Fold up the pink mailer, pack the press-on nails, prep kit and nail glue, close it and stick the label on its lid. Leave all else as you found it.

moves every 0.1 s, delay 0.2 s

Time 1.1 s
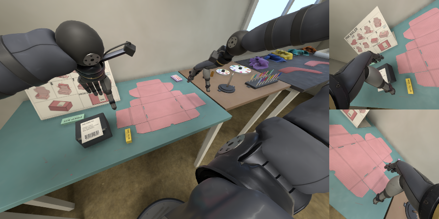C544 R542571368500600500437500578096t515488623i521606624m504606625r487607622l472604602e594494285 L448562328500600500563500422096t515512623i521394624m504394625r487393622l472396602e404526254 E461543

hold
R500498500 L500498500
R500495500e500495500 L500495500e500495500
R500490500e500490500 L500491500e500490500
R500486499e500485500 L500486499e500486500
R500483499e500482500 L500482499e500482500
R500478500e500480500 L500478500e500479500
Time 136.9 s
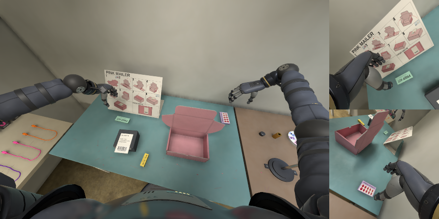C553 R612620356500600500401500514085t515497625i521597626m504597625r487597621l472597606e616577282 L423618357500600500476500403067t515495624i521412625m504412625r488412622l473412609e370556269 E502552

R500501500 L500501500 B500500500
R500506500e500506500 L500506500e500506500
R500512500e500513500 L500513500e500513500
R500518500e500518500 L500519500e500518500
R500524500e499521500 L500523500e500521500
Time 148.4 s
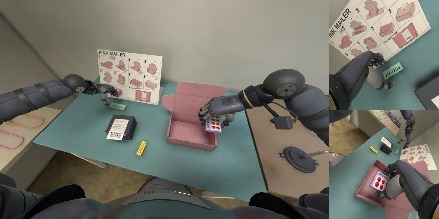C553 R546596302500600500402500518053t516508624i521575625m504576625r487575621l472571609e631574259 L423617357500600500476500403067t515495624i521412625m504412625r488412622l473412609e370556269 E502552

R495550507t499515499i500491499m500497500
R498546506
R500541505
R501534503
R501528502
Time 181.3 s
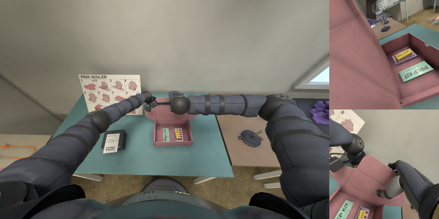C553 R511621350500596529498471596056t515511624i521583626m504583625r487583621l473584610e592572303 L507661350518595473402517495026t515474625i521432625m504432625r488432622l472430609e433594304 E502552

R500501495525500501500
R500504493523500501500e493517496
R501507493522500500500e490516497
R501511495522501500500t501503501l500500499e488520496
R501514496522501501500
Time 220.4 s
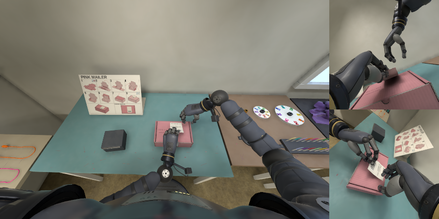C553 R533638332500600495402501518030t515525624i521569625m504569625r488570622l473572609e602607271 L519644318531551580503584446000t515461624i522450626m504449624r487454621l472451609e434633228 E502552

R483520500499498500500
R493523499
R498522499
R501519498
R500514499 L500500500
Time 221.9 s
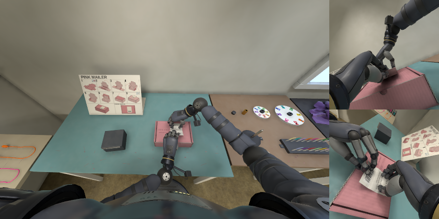C553 R519654332499600492401500510025t515528623i521568625m504568625r488570622l473572609e590613274 L519648316531551580503584446000t515461624i522450626m504449624r487454621l472451609e433633228 E502552

Ri500502501 Lt500502500i500497501m500497500r500497500l500497500
Lt500502500i500495501m500496500r500496500l500496500
Lt500503499i500496500m500495500r500495500l500495500
Lt500508500i500487501m500492501r500486501l499490500
Ri500502500 Lt500509500i500487500m500493501l500489500
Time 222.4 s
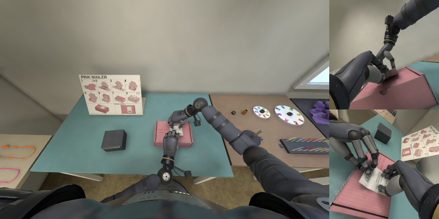C553 R519654332499600492401500510028t515525624i521569626m504569625r488570622l473572609e591613274 L519648316531551580503584446001t515464624i521449626m504447624r487451621l472448609e433633228 E502552

Rm500502501 Lt500508500i500494499m500495501l500493500
Li500496499r500497500l501495500
Ll500498500
Rm499502501 Li500498500m500499500
Lt501499500
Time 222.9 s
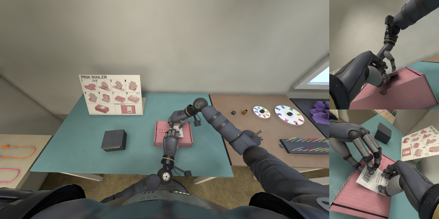C553 R519654332499600492401500510029t515525624i521570625m504569625r488570622l473572609e591613274 L519648316531551580503584446020t515475624i521440626m504439625r487437622l472437609e433633228 E502552

Rm499503502 L500500499t501498500
L500500497
L499500497t501497500
Ri500500499 L499500497
Ri500499500m500503501 L500499497t500497500
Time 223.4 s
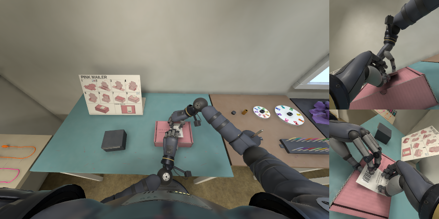C553 R519654332499600492401500510030t515525624i521570625m504569625r488570622l473572609e591613274 L518648315531551580503584446021t515474624i521437626m504438625r487437622l472435609e433632227 E502552

L500499497
L500500497
Rm500504502 L499500497
L499500497t500499500
R500502500 L499500498t500498500
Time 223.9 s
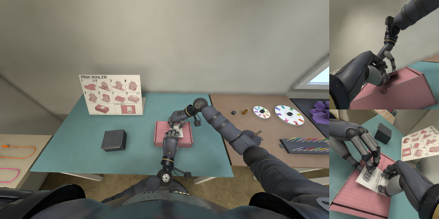C553 R519654332499600492401500510029t515525624i521569625m504569625r488570622l473572609e591613274 L518648314531551580503584446018t515471624i521437626m504438625r487437622l472435609e433632226 E502552

L500500498
L499500498
L499500496
L499500495e496500500
L498499493
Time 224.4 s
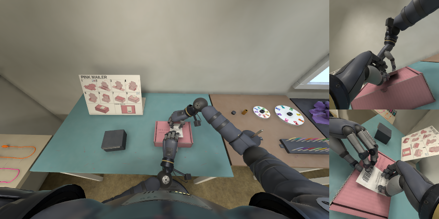C553 R519654332499600492401500510029t515525624i521569625m504569625r488570622l473572609e591613274 L518648313531551580503584446016t515469624i521437626m504438625r487437622l472435609e432632226 E502552

L498499491
L498499488
Rm500505502 L498498488
L498499493
L499500498
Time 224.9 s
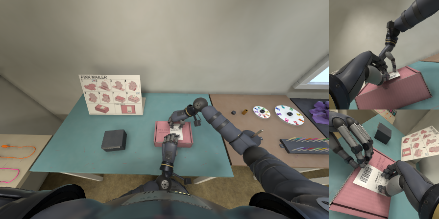C553 R519654332499600492401500510029t515525624i521569625m504569625r488570622l473572609e591613274 L517648308531551580503584446016t515469624i521437626m504438625r487437622l472435609e430632223 E502552

hold
hold
R500497499 L488491495
R500493496 L476481491
R499493486m500502500 L469476492502499499500
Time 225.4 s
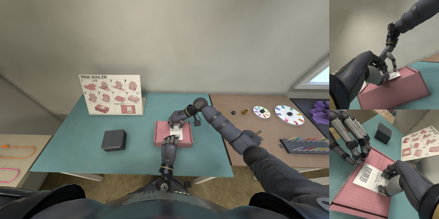C553 R519654332499600492401500510029t515525624i521569625m504569625r488570622l473572609e591613274 L517647306531551580503584446016t515469624i521437626m504438625r487437622l472435609e429631222 E502552

R499497477m500497499 L467475495504499498500
R500503481m500496498 L465476498505499499500e466487501
R500507492m500497499 L465476501506499499500
R500508499 L465476503506499498500
R500506500 L464476503506498498500
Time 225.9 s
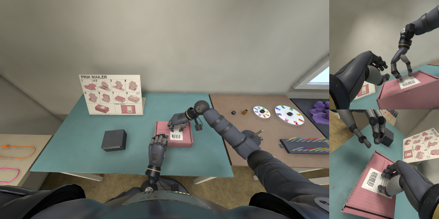C553 R519652325499600492401500510030t515525624i521569625m504571626r488570622l473572609e594614270 L500635303530547583504586450016t515469624i521437626m504438625r487437622l472435609e413626218 E502552

L464475502506498499500
L467477502506499499500
R501497499 L480486502
R501493496 L494496501
R500493485
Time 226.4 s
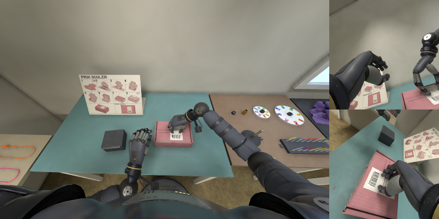C553 R519654324499600492401500510029t515525624i521569625m504569625r488570622l473572609e594614269 L481621304530537588508591460016t515469624i521437626m504438625r487437622l472435609e396615218 E502552

R500498475
R500503480
R500507492
R499508499
R499506500
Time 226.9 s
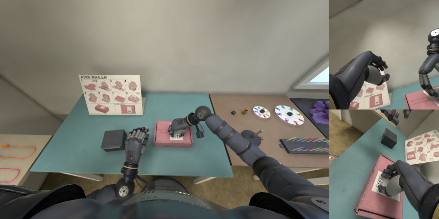C553 R519653317499600492401500510030t515525624i521569625m504570625r488570622l473572609e597615265 L479620304530536589508591460016t515469624i521437626m504438625r487437622l472435609e394614218 E502552

hold
R501502500
hold
hold
R501486500
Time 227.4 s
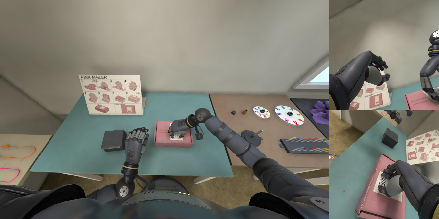C553 R519655316499600492401500510029t515525624i521569625m504569625r488570622l473572609e597615264 L479620304530536589508591460016t515469624i521437626m504438625r487437622l472435609e394614218 E502552

R505469500500501500500m500502501
R517465501501504501500m500501500
R531470501502506501500m499500500
R541476501503507502500m500499500
R547480502503509502500e532485475
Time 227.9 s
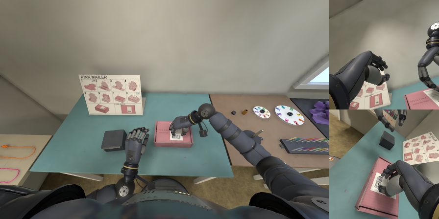C553 R522644316498600492401499513030t515525624i521569625m504570626r488570622l473572609e601612264 L479620304530536588508591460016t515469624i521437626m504438625r487437622l472435609e395614218 E502552

R548483502503509502500
R548483502503509502500
R548482502503509502500
R544484501503508502500
R527490501502505501500
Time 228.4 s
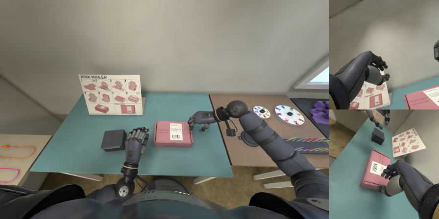C553 R547633318494600499404494529029t515525624i521569625m504569625r488570622l473572609e618602251 L479620304530536589508591460016t515469624i521437626m504438625r487437622l472435609e394614218 E502552

hold
R500500501
hold
hold
hold
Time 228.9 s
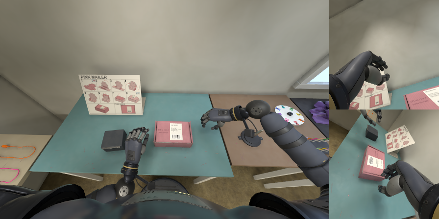C553 R559628318492600503407491536029t515525624i521569625m504569625r488570622l473572609e626595244 L479620304530536589508591460016t515469624i521437625m504438625r487437622l472435609e394614218 E502552

R500501499
hold
hold
R500500500
hold
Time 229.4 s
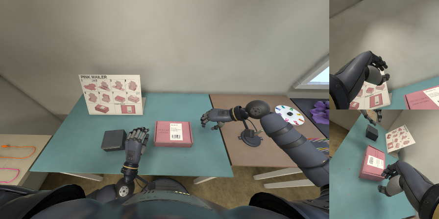C553 R559628318492600503407492536029t515525624i521569625m504569625r488570622l473572609e626595244 L479620304530536589508591460016t515469624i521437626m504438625r487437622l472435609e394614218 E502552

hold
hold
hold
hold
hold
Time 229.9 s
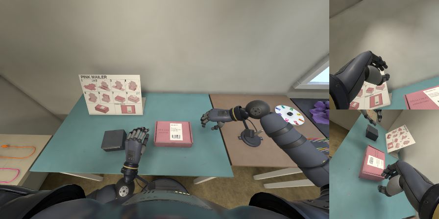C553 R559628318492600503407492536029t515525624i521569625m504569625r488570622l473572609e626595244 L479620304530536589508591460016t515469624i521437626m504438625r487437622l472435609e394614218 E502552

hold
hold
hold
hold
hold
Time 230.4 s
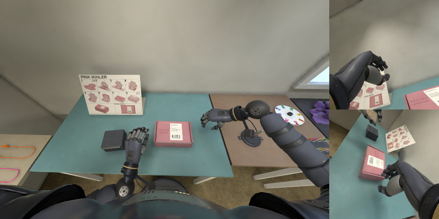C553 R559628318492600503407492536029t515525624i521569625m504569625r488570622l473572609e626595244 L479620304530536589508591460016t515469624i521437626m504438625r487437622l472435609e394614218 E502552

done
